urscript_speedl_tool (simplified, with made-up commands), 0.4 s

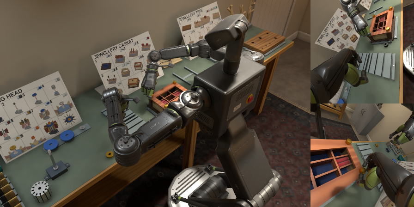R -33 1043 1224, -6 100 -4, -20 -5 -98, 13, tips 17 27 106, 17 67 108, 6 43 74, -10 40 66, -21 39 59. L -157 966 1013, 1 100 0, -16 1 -99, 16, tips 17 -25 107, 18 -69 107, 6 -43 74, -10 -41 66, -21 -39 60. Base. Camera 1125, -1 67 75, 100 1 0

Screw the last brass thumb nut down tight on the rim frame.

right: speedl(in_tool([0.002, 0.004, 0.002, -0.01, -0.02, -1.57]), a=5)
right: rq_move(220)
right: set_thumb([0.000, 0.000, 0.000])
right: set_index([0.000, 0.000, 0.000])
right: set_middle([0.000, 0.000, 0.000])
right: set_ring([0.000, 0.000, 0.000])
right: set_little([0.000, 0.000, 0.000])
left: speedl(in_tool([-0.001, 0.001, 0.000, 0.00, 0.00, 0.00]), a=5)
left: rq_move(213)
left: set_thumb([0.000, 0.000, 0.000])
left: set_index([0.000, 0.000, 0.000])
left: set_middle([0.000, 0.000, 0.000])
left: set_ring([0.000, 0.000, 0.000])
left: set_little([0.000, 0.000, 0.000])
set_base([0.000, 0.000, 0.000])
